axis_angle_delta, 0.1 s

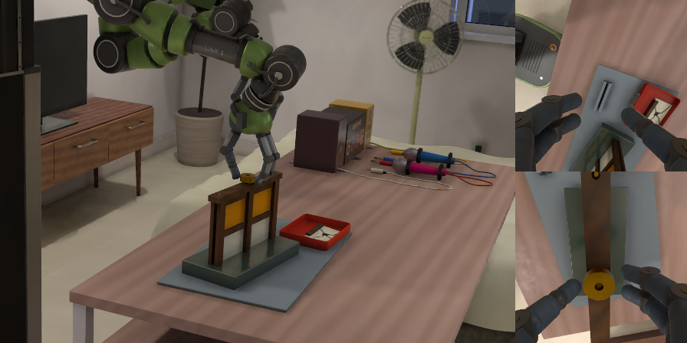R 643 -40 205, 3 0 -100, 100 1 3, 40, tips 0 -29 146, 12 27 147, -12 28 147. L 500 241 258, 0 0 -100, 93 38 0, 40, tips 0 29 146, 12 -28 147, -12 -28 146. Base. Camera 1440 -1504 700, -45 85 -28, 87 48 6

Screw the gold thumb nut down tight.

right position: -0.1 0.1 0.1; rotation: 0.00 0.01 1.00 35.5; gripper: 3.9; thumb: 0.0 0.0 0.0; index: 0.0 -0.1 0.0; middle: 0.0 0.0 0.0
left position: 0.0 0.0 0.0; gripper: 3.9; thumb: 0.0 0.0 0.0; index: 0.0 0.0 0.0; middle: 0.0 0.0 0.0
base: 0.0 0.0 0.0
